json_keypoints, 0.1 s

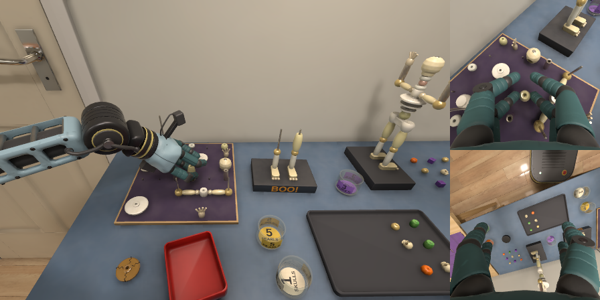R 381 -280 298, 0 0 -100, 0 100 0, 112, tips 19 -66 131, 19 66 131, -19 66 131, -19 -66 131. L 483 235 54, 57 -39 -72, -56 -83 0, 14, tips 19 15 131, 19 -15 131, -19 -16 132, -19 16 132. Base. Head 20 37. Camera 134 30 402, 75 27 -61, 34 -94 0
{"right": {"points": [381.1, -280.3, 418.2, 380.8, -346.1, 298.1, 380.8, -214.4, 298.2], "thumb": [18.6, -65.9, 131.1], "index": [18.6, 65.7, 131.2], "middle": [-18.6, 65.7, 131.2], "ring": [-18.6, -65.7, 131.2]}, "left": {"points": [414.4, 281.9, 140.4, 473.6, 221.0, 53.9, 492.8, 249.2, 54.0], "thumb": [18.6, 15.2, 131.4], "index": [18.6, -15.1, 130.9], "middle": [-18.6, -16.5, 131.7], "ring": [-18.6, 16.1, 131.7]}, "base": [0.0, 0.0, 0.000], "head": [0.346, 0.650]}

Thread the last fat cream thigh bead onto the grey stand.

{"right": {"points": [380.9, -280.1, 418.3, 380.7, -345.9, 298.2, 380.7, -214.2, 298.3]}, "left": {"points": [417.5, 276.5, 159.0, 476.1, 215.0, 72.6, 495.6, 243.1, 72.6], "thumb": [18.6, 14.7, 130.9], "index": [18.6, -15.6, 130.8], "middle": [-18.6, -13.8, 131.0], "ring": [-18.6, 14.0, 131.1]}, "base": [0.0, -0.1, 0.000]}
